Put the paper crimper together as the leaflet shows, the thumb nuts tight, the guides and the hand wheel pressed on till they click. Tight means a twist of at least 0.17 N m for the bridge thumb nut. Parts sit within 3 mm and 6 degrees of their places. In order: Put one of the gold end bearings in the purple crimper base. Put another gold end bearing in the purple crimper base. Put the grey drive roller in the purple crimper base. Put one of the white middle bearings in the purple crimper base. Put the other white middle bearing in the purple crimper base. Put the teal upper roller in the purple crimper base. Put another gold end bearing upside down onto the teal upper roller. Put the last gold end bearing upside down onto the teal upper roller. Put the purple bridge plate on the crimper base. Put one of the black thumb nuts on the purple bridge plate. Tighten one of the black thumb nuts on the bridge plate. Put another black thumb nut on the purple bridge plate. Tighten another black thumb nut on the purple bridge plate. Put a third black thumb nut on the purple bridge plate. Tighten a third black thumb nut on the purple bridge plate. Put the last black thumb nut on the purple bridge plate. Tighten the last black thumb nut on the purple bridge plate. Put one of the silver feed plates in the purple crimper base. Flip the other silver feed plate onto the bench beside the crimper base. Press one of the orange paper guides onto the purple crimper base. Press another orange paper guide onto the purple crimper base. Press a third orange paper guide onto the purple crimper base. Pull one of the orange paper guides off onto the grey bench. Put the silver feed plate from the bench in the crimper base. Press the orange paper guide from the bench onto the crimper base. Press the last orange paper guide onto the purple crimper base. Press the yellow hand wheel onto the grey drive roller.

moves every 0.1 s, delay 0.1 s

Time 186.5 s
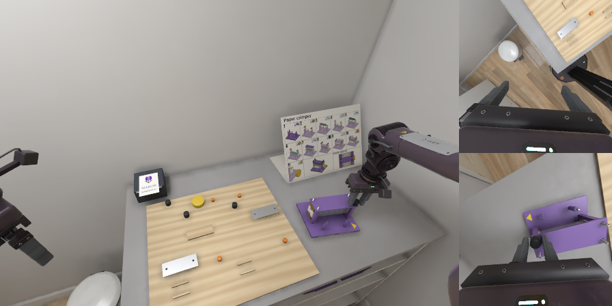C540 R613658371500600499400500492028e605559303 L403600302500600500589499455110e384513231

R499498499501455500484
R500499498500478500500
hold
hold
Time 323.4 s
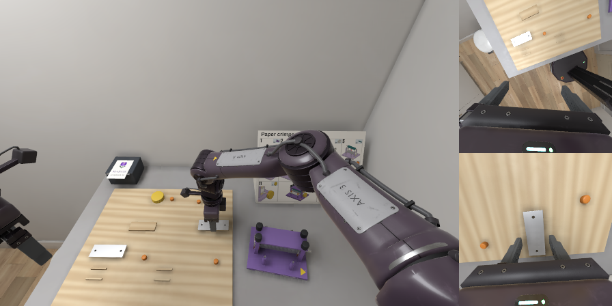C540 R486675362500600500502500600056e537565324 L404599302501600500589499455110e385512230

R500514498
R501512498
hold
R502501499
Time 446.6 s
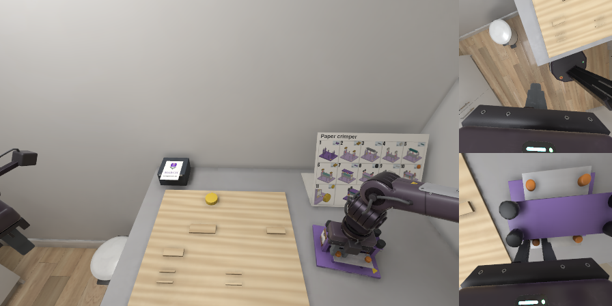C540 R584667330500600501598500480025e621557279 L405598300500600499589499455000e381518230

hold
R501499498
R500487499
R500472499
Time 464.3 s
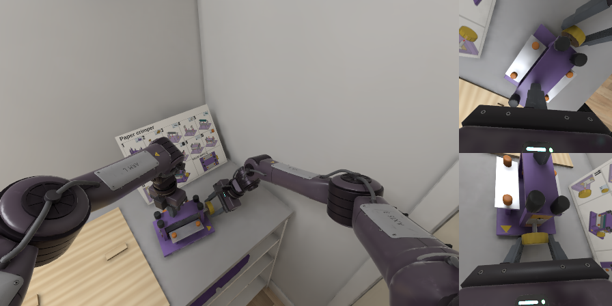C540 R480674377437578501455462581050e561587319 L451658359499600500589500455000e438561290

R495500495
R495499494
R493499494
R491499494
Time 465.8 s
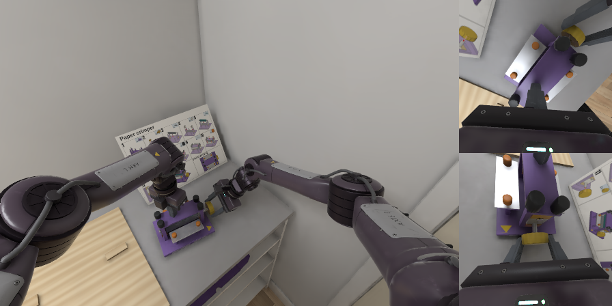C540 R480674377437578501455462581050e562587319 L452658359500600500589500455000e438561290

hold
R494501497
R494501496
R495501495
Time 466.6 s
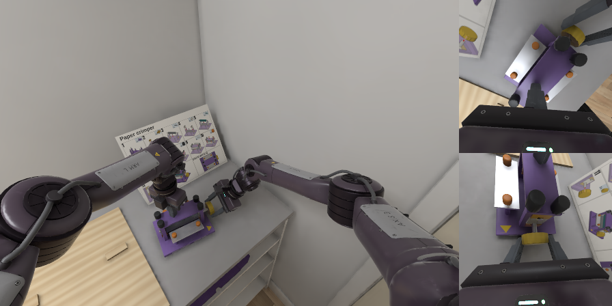C540 R480674377437578502455462581050e562587319 L452658359500600500589500455000e438561290

R495498494
R495498495
R494497496
R493497497
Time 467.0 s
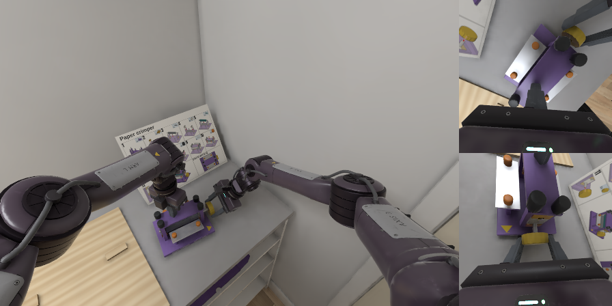C540 R481674376437578502455462581050e563587318 L452658359500600500589500455000e438561290

R492499496
R490500495
hold
hold
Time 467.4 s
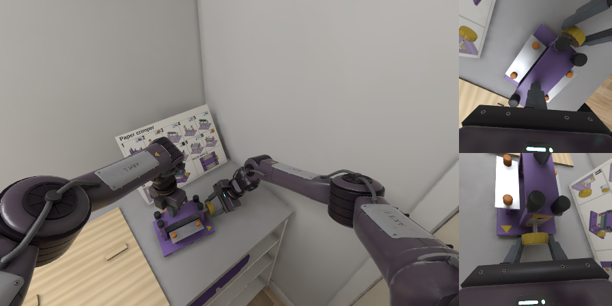C540 R480674376437578502455462581050e562587319 L451658359500600500589500455000e438561290

R496499497
R501499500
R505496503
R508490505
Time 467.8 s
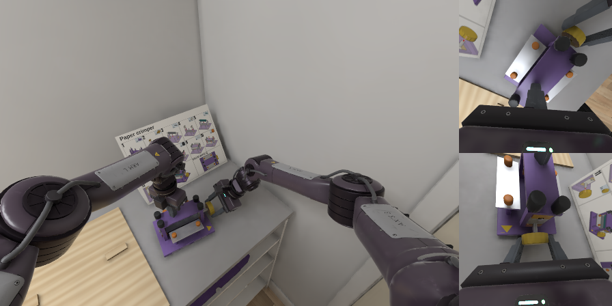C540 R481674376437577501454462581050e562587319 L452658359500600500589500455000e438561290

R506479503
R502470501
R499470500
R499478499
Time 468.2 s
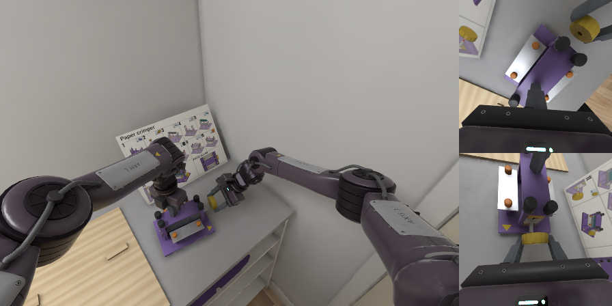C540 R483665378436577501455462580050e567583319 L452658359500600500589500455000e439561290

R499488500
hold
hold
hold
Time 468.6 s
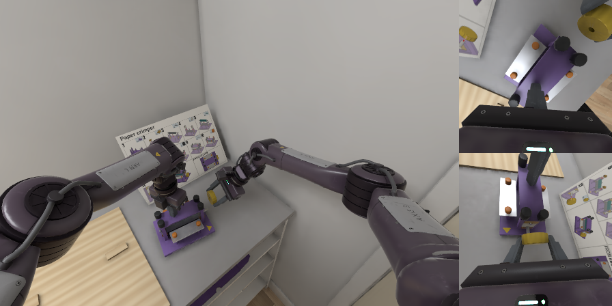C540 R483659378437577501455462581050e569581320 L452658360500600500589500455000e439561290

hold
hold
R499501501
hold
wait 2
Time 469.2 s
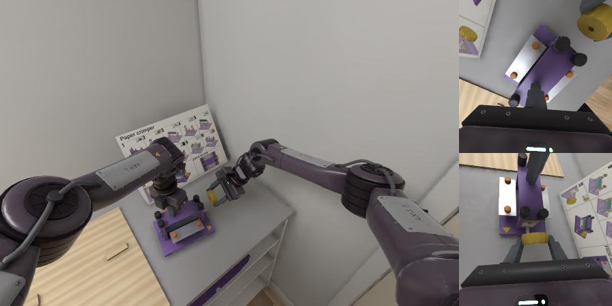C540 R483660378437577501455462581050e569581320 L452658359500600500589500455000e439561290

hold
R500500500
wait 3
R500510500
R500521500
R499528500
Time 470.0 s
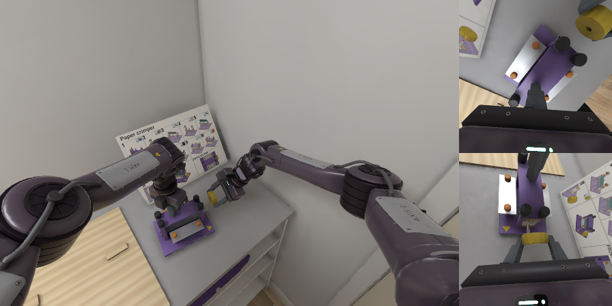C539 R484663378437577500454462581050e568582320 L452658360500600500589500455000e439561291

R499528500
R497522498
R496514498
R496506498
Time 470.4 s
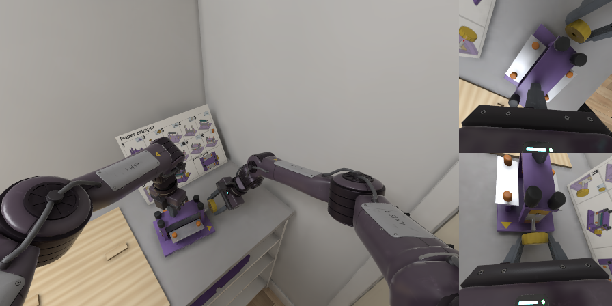C540 R483673378436577501454462580050e563586319 L452658359500600500589500455000e439561290

R496502497
R496500498
R497499498
R497499498
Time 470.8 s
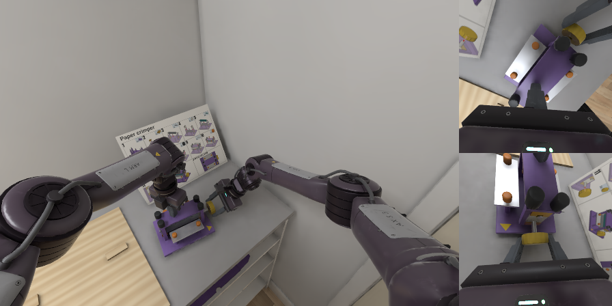C540 R481674377437577501454462580050e561587319 L452658359500600500589500455000e439561290

R497499498
hold
R498500500
R498501500
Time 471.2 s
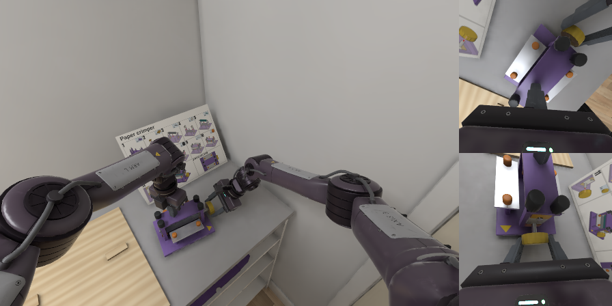C540 R481674377437577501455462581050e561587319 L452658359500600500589500455000e439561290

R498502499
hold
R500500498
hold
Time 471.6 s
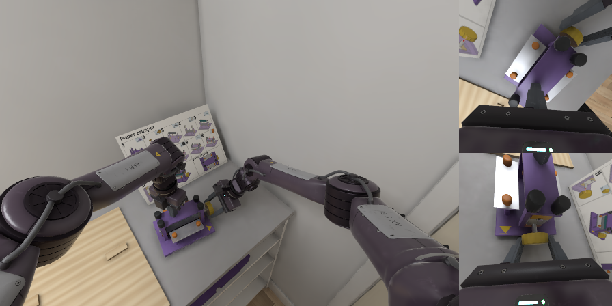C540 R480675377436577501454462580050e561587319 L452658359500600500589500455000e439561290

R500499499
R498499498
R496499498
hold
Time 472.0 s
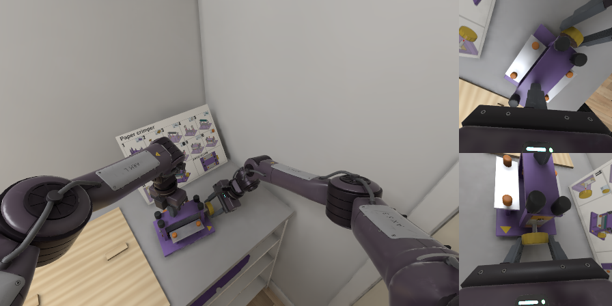C540 R480674376437577501455462581050e561587318 L452658359500600500589500455000e439561290

R498499499
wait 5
R500498500
hold
hold
R496499498
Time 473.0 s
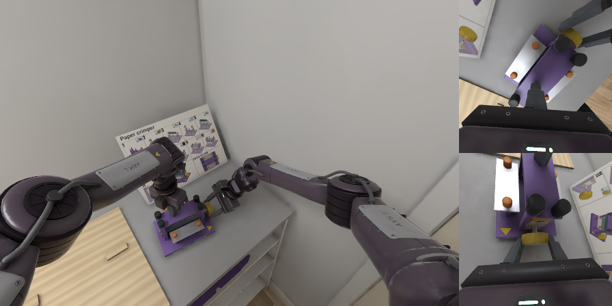C540 R479674376437578501454462581050e561587319 L452658359500600500589500455000e439561290

R492499495
R490499494
R490499494
R488499493
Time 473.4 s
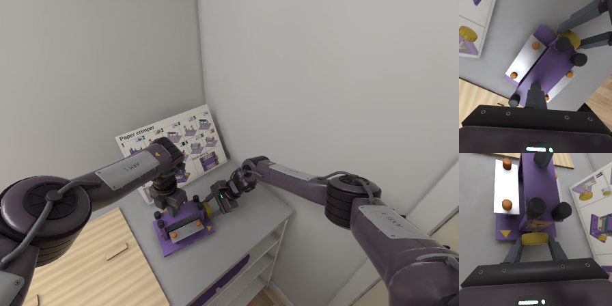C540 R478674375437578501455462581050e561588318 L451658359499600500589500455000e438561290

R487499492
hold
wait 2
R491499495
R495499497
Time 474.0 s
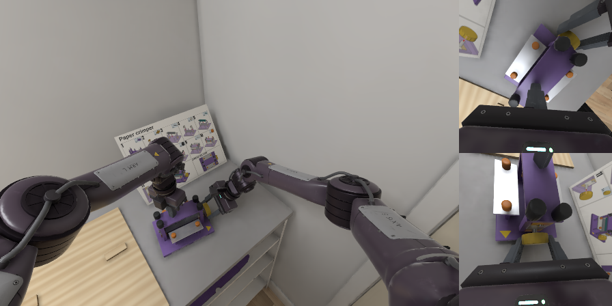C540 R477674375438578502455462581050e560588318 L451658359499600499589500455000e437560290

R498498498
R501498500
R503499502
R505499503
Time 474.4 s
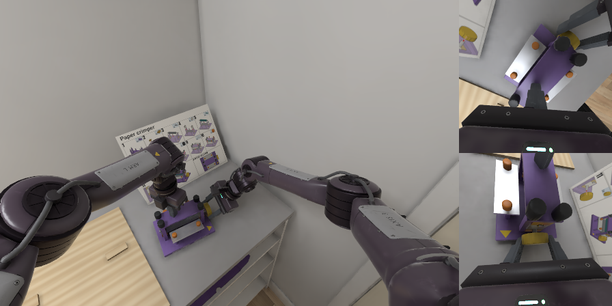C540 R478674375437578501454462580050e561588318 L452658359500600500589500454000e438561290

hold
hold
R504499502500500500518
hold
hold
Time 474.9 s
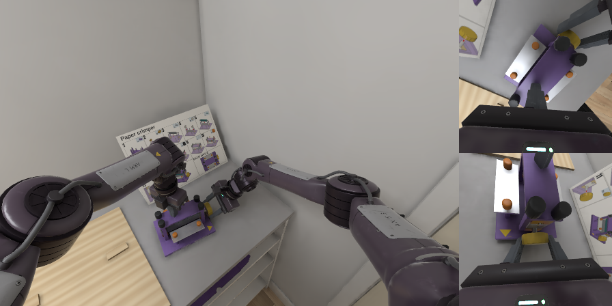C540 R479674376437577500454462580050e561588319 L452658360500600500589500454000e439561290

hold
hold
hold
hold
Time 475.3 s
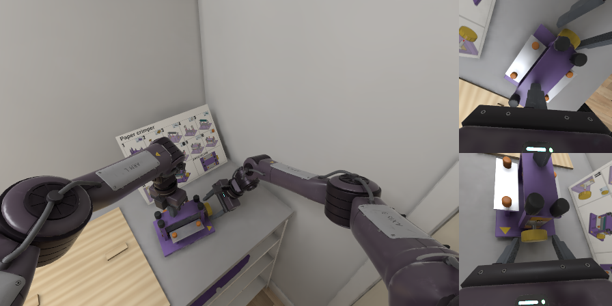C540 R480674377437577501454462580068e561587319 L452658359500600500589500455000e439561290

hold
R501493500 L501504498
R504480502 L501493497
R506464504 L501477497500500500523
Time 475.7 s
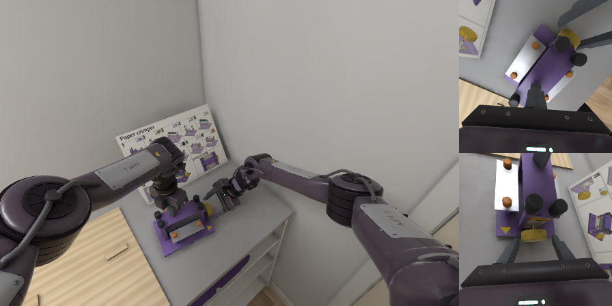C540 R480672377437577500454462580068e562587318 L452658359500600499589500454000e439560290

R509450502e518476507 L500461497
R509442501 L499454495501500500540
R508442500 L499454494501500500540
R506451501 L498461496500500500540
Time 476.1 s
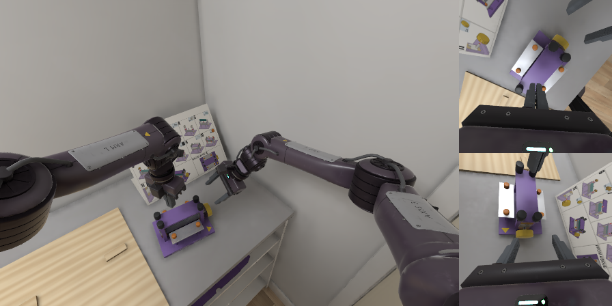C540 R484650378437577501454462580068e572578319 L452642358500600501589501454009e433550288

R504465502 L498472498499500499540
R502479502 L500483499499500499540
R501491500 L500493498
hold
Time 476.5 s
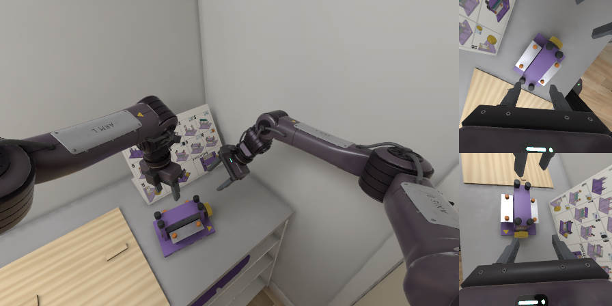C540 R486637379437577501454462580068e576571319 L453631358500600500589500454066e432543287

hold
hold
hold
hold
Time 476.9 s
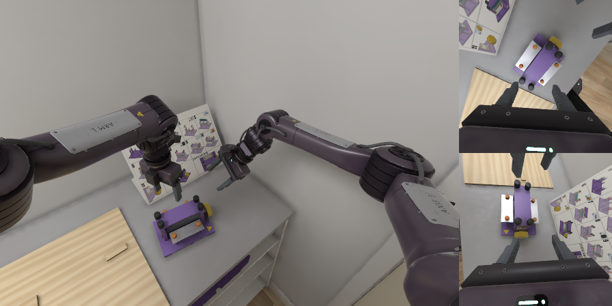C540 R486636379437577500454462580068e576571319 L453631358500600500589500454070e432543287

R499500497
hold
hold
hold
hold
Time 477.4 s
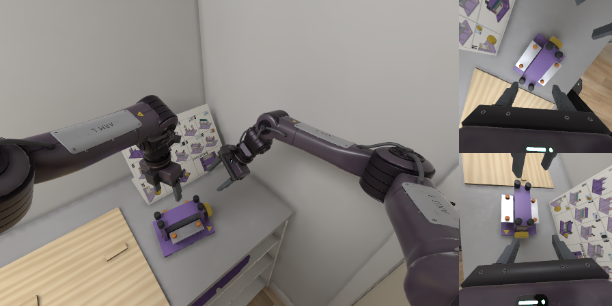C540 R486637379437577500454462580068e576571319 L453631358500600500589500454070e432543287

hold
hold
hold
hold
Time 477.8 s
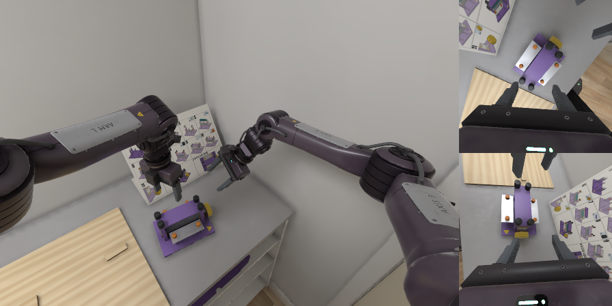C540 R486637379437577500454462580068e576571319 L453631358500600500589500454070e432543287

hold
hold
hold
hold
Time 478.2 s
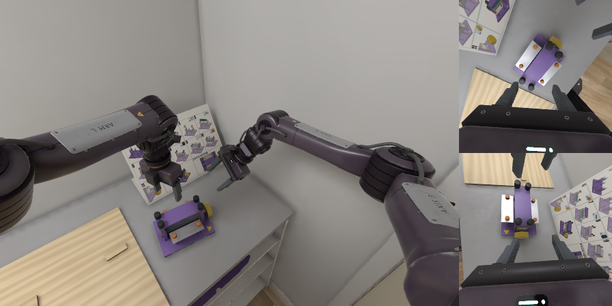C540 R486637379437577500454462580068e576571319 L452631358500600500589500454070e432543287

done
